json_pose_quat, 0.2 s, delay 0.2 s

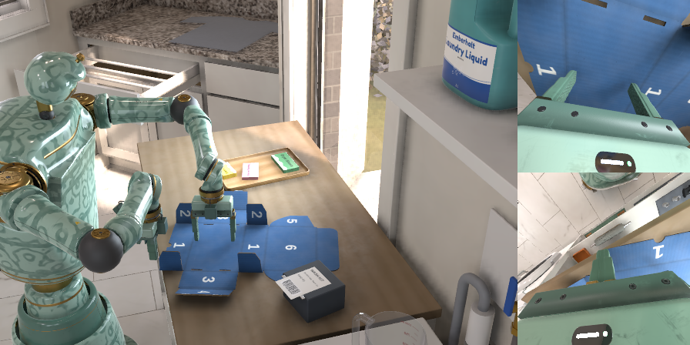R 371 -118 55, -1 -1 -100, -1 100 -1, 0. L 516 11 29, 1 -11 -99, 100 2 1, 94. Base. Camera 813 -1419 1057, -10 86 -49, 99 9 -3
{"right": {"position": [0.371, -0.118, 0.055], "rotation": [0.004, 0.005, -1.000, 0.005], "gripper": 0.000}, "left": {"position": [0.516, 0.011, 0.029], "rotation": [0.041, 0.700, 0.712, -0.034], "gripper": 0.094}, "base": [0.000, 0.000, 0.000]}

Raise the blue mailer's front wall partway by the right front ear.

{"right": {"position": [0.388, -0.119, 0.056], "rotation": [0.003, 0.005, -1.000, 0.005]}, "left": {"position": [0.516, 0.011, 0.003], "rotation": [0.041, 0.698, 0.715, -0.034]}}
